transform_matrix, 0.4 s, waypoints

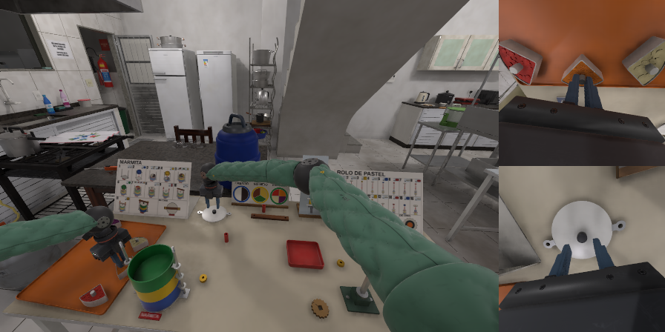R 973 -5 62, 0 0 -100, -31 -95 0, 42. L 724 353 50, -8 -11 -99, 83 -56 0, 12. Base. Camera 156 -16 710, 87 -20 -46, -22 -98 1
right matrix: 0.951 -0.310 -0.003 0.973 -0.310 -0.951 -0.003 -0.005 -0.002 0.004 -1.000 0.062; gripper: 0.042
left matrix: 0.555 0.828 -0.079 0.724 0.820 -0.561 -0.112 0.353 -0.138 -0.003 -0.990 0.050; gripper: 0.012
base: 0.000 0.000 0.000

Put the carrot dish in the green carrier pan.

right matrix: 0.951 -0.310 -0.003 0.973 -0.310 -0.951 -0.003 -0.005 -0.002 0.004 -1.000 0.061
left matrix: 0.555 0.828 -0.080 0.725 0.820 -0.561 -0.113 0.354 -0.138 -0.003 -0.990 0.190; gripper: 0.000
